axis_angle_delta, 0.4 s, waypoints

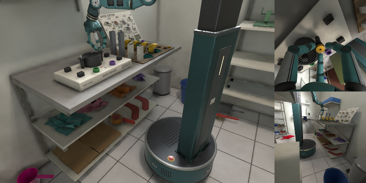R 389 368 933, -17 -12 -98, -80 -56 21, 33, tips 0 -24 152, 22 13 152, -22 12 153. Base. Camera -515 821 1199, 67 -54 -50, -64 -77 -2

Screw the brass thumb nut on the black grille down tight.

position: 0.0 0.0 -0.3; rotation: 0.03 0.10 -0.99 2.2; gripper: 2.3; thumb: 0.0 0.5 0.0; index: -0.6 -0.4 0.0; middle: 0.4 -0.1 0.0
base: 0.0 0.0 0.0
